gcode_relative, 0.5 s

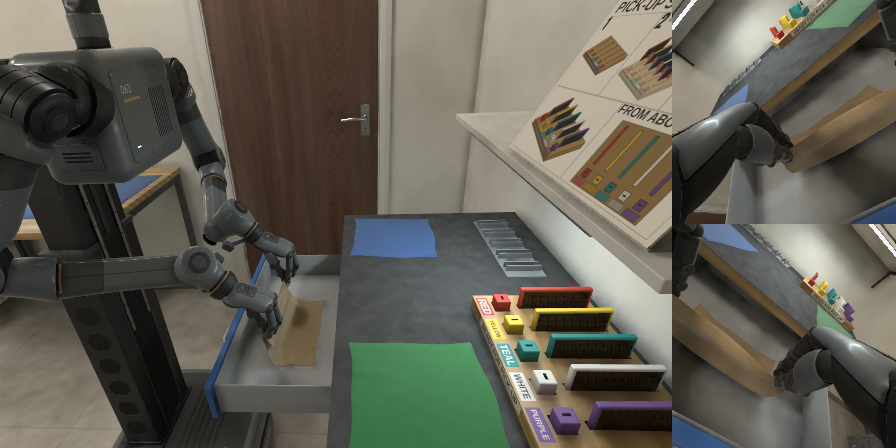R 363 -165 792, 10 0 -100, 100 0 10, 0, tips 16 40 124, 24 50 125, 6 51 125, -13 47 121. L 370 33 793, 9 1 -100, -100 0 -9, 0, tips 16 -43 124, 24 -54 126, 6 -53 125, -13 -48 121. Base. Camera 577 -812 1379, -6 89 -45, 100 4 -5

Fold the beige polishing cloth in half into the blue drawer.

T1 G91 G1 X-24.9 Y-0.5 Z-20.1
T2 G91 G1 X-25.0 Y0.6 Z-19.5
